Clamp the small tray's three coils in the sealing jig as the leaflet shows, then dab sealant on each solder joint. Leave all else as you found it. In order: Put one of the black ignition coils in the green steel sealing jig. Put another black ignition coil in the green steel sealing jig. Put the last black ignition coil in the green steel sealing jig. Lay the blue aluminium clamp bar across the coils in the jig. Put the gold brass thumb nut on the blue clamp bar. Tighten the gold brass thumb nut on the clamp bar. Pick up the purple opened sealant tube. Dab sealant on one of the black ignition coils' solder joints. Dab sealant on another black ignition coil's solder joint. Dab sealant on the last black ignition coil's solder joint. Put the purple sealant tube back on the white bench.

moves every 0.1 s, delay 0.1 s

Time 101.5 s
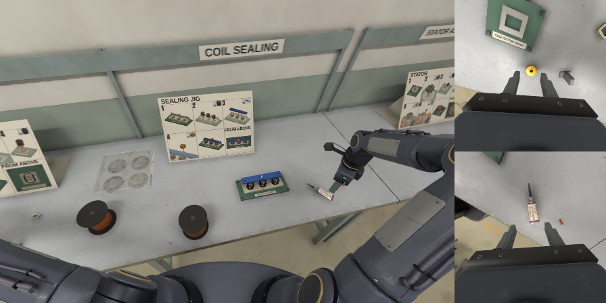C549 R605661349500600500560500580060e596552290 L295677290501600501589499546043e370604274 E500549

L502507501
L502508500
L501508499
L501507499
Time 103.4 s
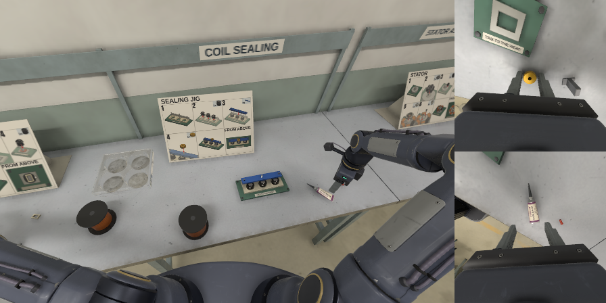C549 R605661349500600500560500580060e596552290 L295684291501600500589499546033e370609275 E500549

hold
L501499499500500501495
L501499500
hold
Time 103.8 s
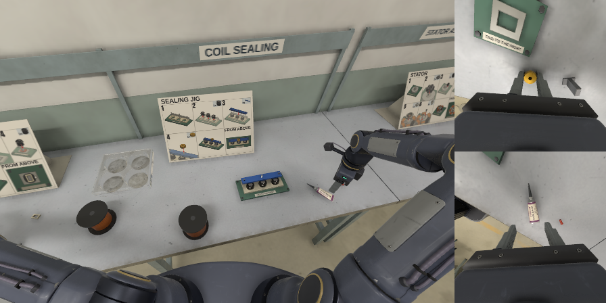C549 R605661349500600500560500580060e596552290 L295684291501600500589499546026e370608275 E500549

L500499499500500500495
hold
hold
hold
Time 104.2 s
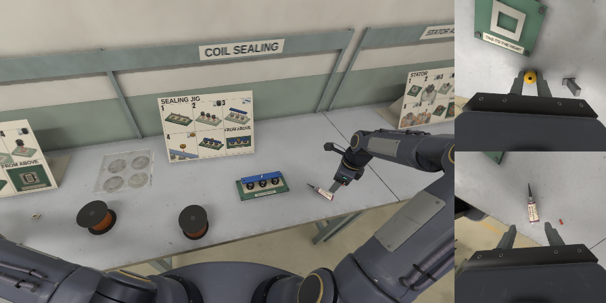C549 R605661349500600500560500580060e596552289 L295684291500600500589500546026e370608275 E500549

L501487499
L501474499
L508460502
L517455504
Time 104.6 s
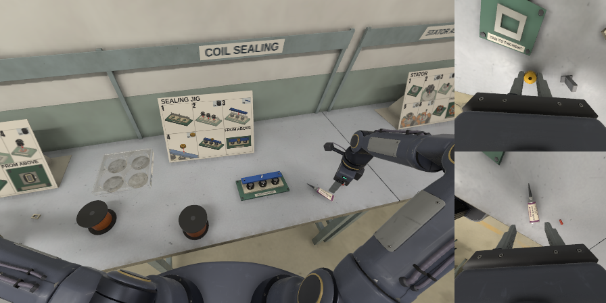C549 R605661349500600500560500580060e596552289 L295679291500600500589500546026e371604275 E500549

L527456508
L535465509
L540475510
L543484509
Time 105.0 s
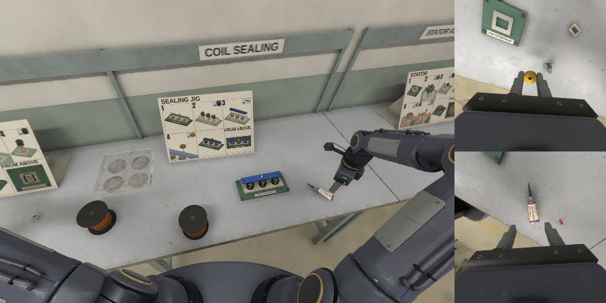C549 R605661349500600500560500580060e596552290 L305663294500600500589500546026e378580278 E500549

L546490511
L548491512
L549491514500500499500
L551491515
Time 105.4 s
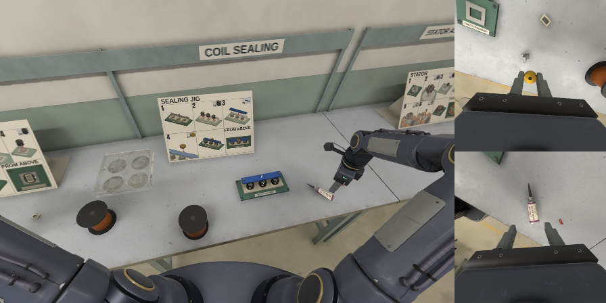C549 R605661349500600500560500580060e596552289 L323658299500600500589500546026e390562279 E500549

L551494516
L552496516
L553497516
L555496517
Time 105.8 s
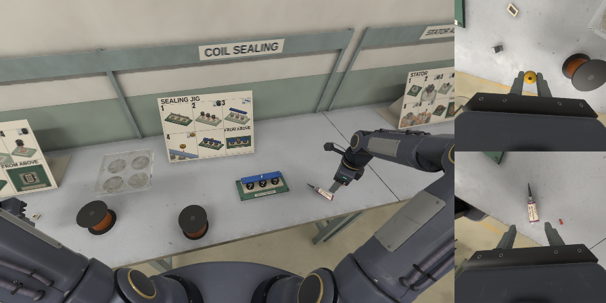C549 R602659348500600500560500580060e593550289 L342653304500600500588500547026e399548276 E500549

L555496518
L555496517
L554498516
L552500515
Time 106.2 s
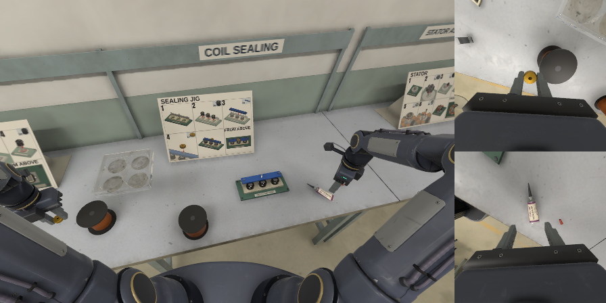C549 R602659348500600500560500580060e593550289 L365652312500600500588500547026e409541272 E500549

L551500515
L549499516
L549499516
L550500515
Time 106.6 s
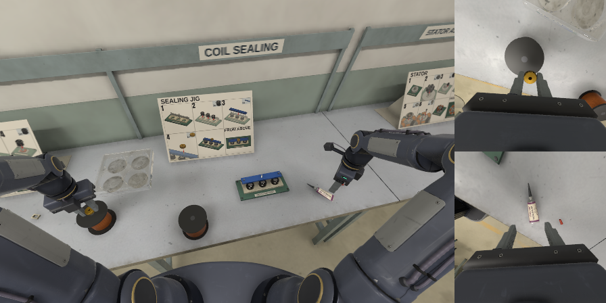C549 R602659348500600500560500580060e593550289 L387652319500600500588500547026e415538270 E500549

L549500514
L549500514
L549499515
L550499516
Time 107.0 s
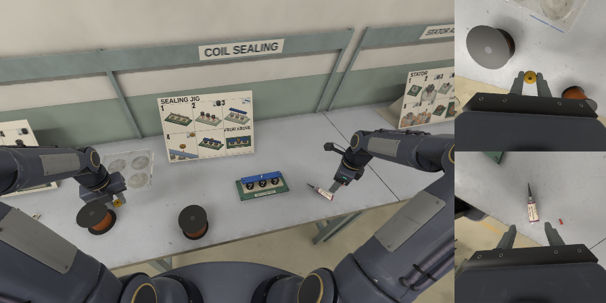C549 R602659348500600500560500580060e593550289 L408652326500600500588500547026e418537272 E500549

L550499515
L549500514
L549500515
L549500516
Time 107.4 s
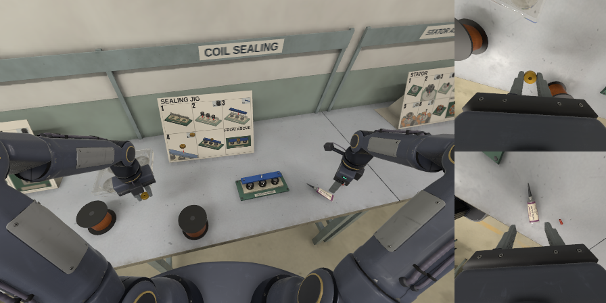C549 R602659348500600500560500580060e593550289 L426652332500600500588500547026e424537278 E500549

L548499516
L548498516
L548498516
L549498515
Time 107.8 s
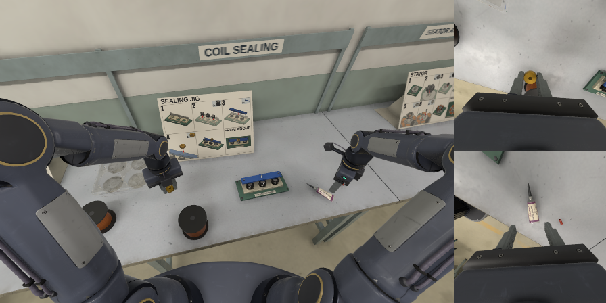C549 R602659348500600500560500580060e593550289 L447652339500600500588500547026e432538287 E500549

L549499515
L550499515
L552500515
L553502516
